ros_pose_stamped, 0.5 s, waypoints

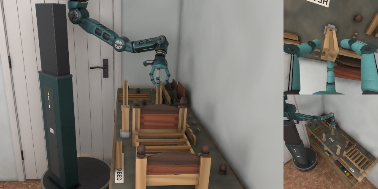R 242 -557 180, 0 0 -100, 84 54 0, 51, tips 0 -34 152, 30 17 152, -29 17 152. Base. Camera -925 -1512 580, 70 65 -30, 69 -73 2
pose: {position: {x: 0.2421, y: -0.5570, z: 0.1804}, orientation: {x: -0.481, y: -0.877, z: -0.001, w: 0.000}}
gripper: {position: 0.0511}
thumb: {thumb_x: 0.0000, thumb_y: -0.0336, thumb_z: 0.1521}
index: {index_x: 0.0295, index_y: 0.0170, index_z: 0.1521}
middle: {middle_x: -0.0293, middle_y: 0.0169, middle_z: 0.1522}
base: {forward: 0.0000, left: 0.0000, turn_left: 0.000}

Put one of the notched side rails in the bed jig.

pose: {position: {x: 0.2823, y: -0.5513, z: 0.2300}, orientation: {x: -0.496, y: -0.868, z: 0.003, w: -0.010}}
gripper: {position: 0.0348}
thumb: {thumb_x: 0.0000, thumb_y: -0.0241, thumb_z: 0.1521}
index: {index_x: 0.0214, index_y: 0.0121, index_z: 0.1522}
middle: {middle_x: -0.0225, middle_y: 0.0133, middle_z: 0.1522}
base: {forward: 0.0001, left: 0.0000, turn_left: 0.000}
